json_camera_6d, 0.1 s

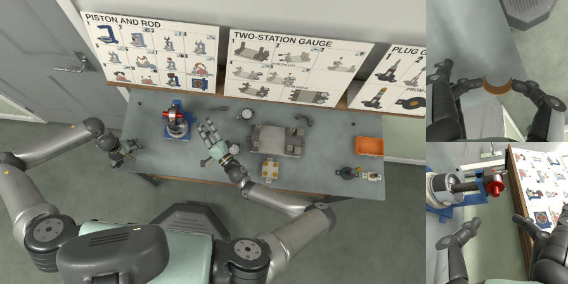R -48 -50 1181, -63 -76 18, 6 -28 -96, 54, tips 0 -37 145, 23 103 129, 0 35 147, -23 103 129. L -386 68 1305, 6 32 95, -61 76 -22, 43, tips 0 32 129, 23 -80 144, 0 -29 130, -23 -84 143. Base. Camera 1307, 0 -27 -96
{"right": {"position": [-0.048, -0.050, 1.181], "rotation": [-0.777, 0.590, -0.220, 0.060, -0.278, -0.959], "gripper": 0.054, "thumb": [0.000, -0.037, 0.145], "index": [0.023, 0.103, 0.129], "middle": [0.000, 0.035, 0.147], "ring": [-0.023, 0.103, 0.129]}, "left": {"position": [-0.386, 0.068, 1.305], "rotation": [0.789, 0.566, -0.238, -0.612, 0.760, -0.220], "gripper": 0.043, "thumb": [0.000, 0.032, 0.129], "index": [0.023, -0.080, 0.144], "middle": [0.000, -0.029, 0.130], "ring": [-0.023, -0.084, 0.143]}, "base": [0.000, 0.000, 0.000]}

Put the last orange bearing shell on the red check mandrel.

{"right": {"position": [-0.048, -0.050, 1.181], "rotation": [-0.777, 0.590, -0.220, 0.061, -0.278, -0.959], "gripper": 0.055, "thumb": [0.000, -0.037, 0.145], "index": [0.023, 0.103, 0.129], "middle": [0.000, 0.035, 0.147], "ring": [-0.023, 0.102, 0.129]}, "left": {"position": [-0.387, 0.061, 1.284], "rotation": [0.789, 0.567, -0.238, -0.612, 0.759, -0.222], "gripper": 0.028, "thumb": [0.000, 0.026, 0.126], "index": [0.023, -0.078, 0.145], "middle": [0.000, -0.020, 0.127], "ring": [-0.023, -0.089, 0.140]}, "base": [0.000, 0.000, 0.000]}
